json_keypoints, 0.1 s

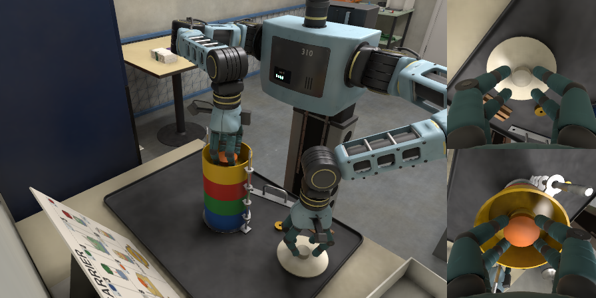R 460 65 207, 0 0 -100, -85 -52 0, 32, tips 19 -24 130, 19 24 131, -19 24 131, -19 -24 131. L 422 286 48, 0 0 -100, 71 -70 0, 28, tips 18 22 131, 19 -22 131, -19 -22 131, -19 22 131. Base. Camera 891 513 629, -57 -61 -55, -73 69 0
{"right": {"points": [460.4, 64.8, 327.1, 482.3, 78.5, 207.1, 438.1, 51.5, 207.2], "thumb": [18.8, -23.5, 130.5], "index": [18.6, 24.5, 130.8], "middle": [-18.6, 24.3, 130.7], "ring": [-18.6, -23.7, 130.6]}, "left": {"points": [421.9, 285.6, 167.7, 438.8, 268.7, 47.7, 404.7, 302.6, 47.7], "thumb": [18.3, 22.3, 131.0], "index": [18.6, -22.0, 131.3], "middle": [-18.6, -22.0, 131.3], "ring": [-18.6, 21.9, 131.3]}, "base": [0.0, 0.0, 0.000]}

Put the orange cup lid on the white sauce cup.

{"right": {"points": [460.2, 64.2, 326.1, 475.5, 73.8, 206.1, 444.6, 54.9, 206.1], "thumb": [17.8, -8.1, 125.5], "index": [19.6, -1.0, 120.8], "middle": [-17.6, -0.7, 121.2], "ring": [-17.6, 0.3, 121.6]}, "left": {"points": [421.0, 285.7, 161.8, 438.0, 268.8, 41.8, 404.0, 302.6, 41.8], "thumb": [18.3, 22.4, 131.3], "index": [18.6, -21.8, 131.4], "middle": [-18.6, -22.0, 131.2], "ring": [-18.6, 22.3, 131.4]}, "base": [-0.1, 0.0, 0.000]}
